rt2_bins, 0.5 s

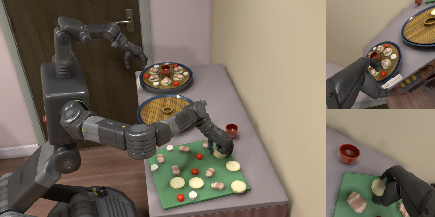R 573 -370 29, 0 0 -100, 84 -54 0, 35, tips 15 12 125, 15 82 125, 6 44 73, -10 40 64, -21 39 58. L 401 295 118, 0 0 -100, -97 26 0, 62, tips 15 -8 124, 24 -85 126, 6 -86 126, -10 -40 66, -22 -39 60. Base. Camera 54 -1394 1063, 22 78 -58, 95 -31 -5

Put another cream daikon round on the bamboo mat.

0 128 128 147 128 128 128 172 128 129 128 128 127 128 128 128 127 128 128 128 128 129 127 128 128 128 128 128 128 89 128 128 128 128 128 128 128 128 128 128 128 128 128 128 128 128 128 128
